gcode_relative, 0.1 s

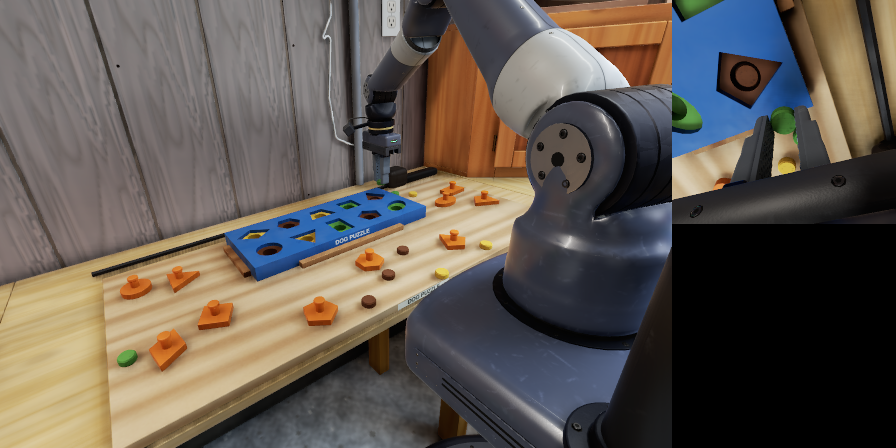R 619 -178 84, 0 0 -100, 100 -9 0, 21. Base. Camera -75 392 372, 78 -47 -42, -54 -84 -6

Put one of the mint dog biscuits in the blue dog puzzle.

G91 G1 X-5.0 Y24.1 Z-0.6 A-0.1 B0.0 C1.1 S18.9
